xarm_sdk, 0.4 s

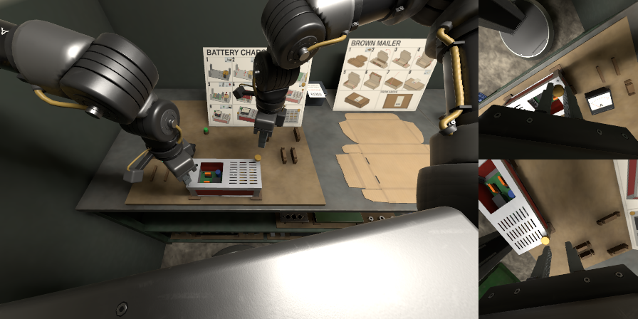R 439 -150 169, 0 0 -100, 89 -45 0, 28. L 367 95 146, 0 0 -100, 83 56 0, 20. Base. Head -11 55. Camera 120 -13 545, 56 -11 -82, -19 -98 0
right.set_servo_cartesian([438.7, -149.7, 168.6, 180.0, 0.0, 63.0])
right.set_gripper_position(218)
left.set_servo_cartesian([367.1, 94.9, 145.5, 179.8, 0.0, 123.8])
left.set_gripper_position(156)
base.move(0.0, 0.0, 0.0)
head.move(-11.0, 55.0)

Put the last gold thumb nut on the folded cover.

right.set_servo_cartesian([439.4, -150.1, 168.1, 180.0, 0.0, 63.0])
left.set_servo_cartesian([366.1, 94.8, 141.5, 180.0, -0.2, 123.8])
left.set_gripper_position(0)
